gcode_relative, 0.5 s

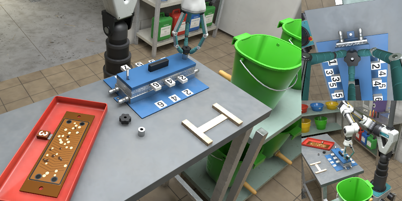R 486 -94 108, 0 0 -100, 69 -72 -1, 25, tips 0 -18 198, 17 10 199, -17 10 199. Base. Camera 987 -841 587, -51 58 -63, 72 69 7

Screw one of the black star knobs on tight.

G91 G1 X0.6 Y0.1 Z0.5 A-0.4 B-0.1 C3.0 S30.9
M100 (thumb) 0.0 -15.4 3.8
M100 (index) 22.7 11.8 8.0
M100 (middle) -23.7 11.3 7.9
